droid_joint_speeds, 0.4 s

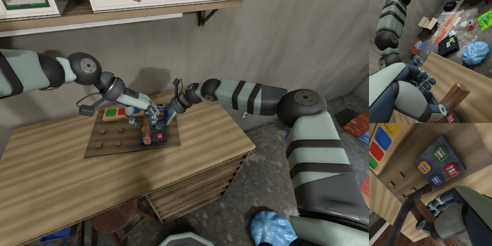R joints 105 24 68 81 22 -37 83, 551 71 175, -2 100 0, -1 0 -100, 16, tips 13 25 104, 16 53 105, 3 53 104, -11 53 102. L joints 152 10 10 97 -38 -48 -54, 463 70 241, -4 -1 -100, -3 100 -1, 40, tips 13 -13 104, 18 -65 106, 3 -66 105, -10 -66 102. Torso joints 678. Base. Head -8 48. Camera 132 -11 589, 66 -9 -74, -14 -99 0

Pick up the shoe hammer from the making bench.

[0.01, 0.01, 0.00, 0.02, 0.00, 0.01, 0.00, 0.99, 0.000, 0.000, 0.000, 0.000, 0.000, 0.000, 0.000, 0.000, 0.000, 0.000, 0.000, 0.000, -0.22, -0.12, -0.12, 0.18, 0.05, 0.32, -0.20, 0.50, 0.000, 0.000, 0.000, 0.000, 0.000, 0.000, 0.000, 0.000, 0.000, 0.000, 0.000, 0.000, 0.000, 0.000, 0.000, 0.000, 0.00, 0.00]
